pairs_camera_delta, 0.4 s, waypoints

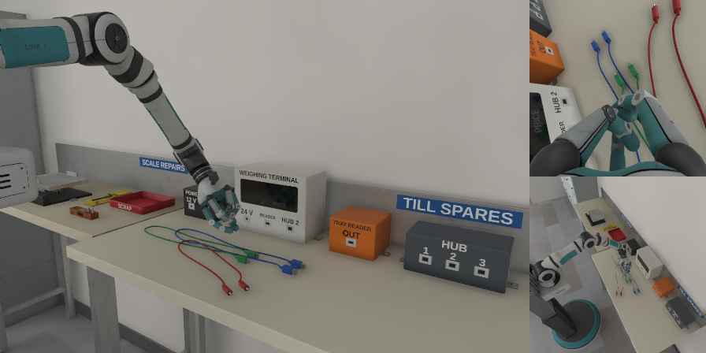R -81 130 1083, 55 81 -22, -61 57 56, 28, tips 0 30 94, -4 2 130, 11 15 147, -11 14 147, 15 6 113. Base. Camera 438, 0 -98 -21

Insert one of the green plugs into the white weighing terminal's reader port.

position x=+5 y=+4 z=-2 grip=-4 thumb thumb_x=+0 thumb_y=-2 thumb_z=+6 index index_x=-12 index_y=+3 index_z=-15 middle middle_x=-1 middle_y=-1 middle_z=+0 ring ring_x=+1 ring_y=-2 ring_z=+0 little little_x=+3 little_y=+0 little_z=-4
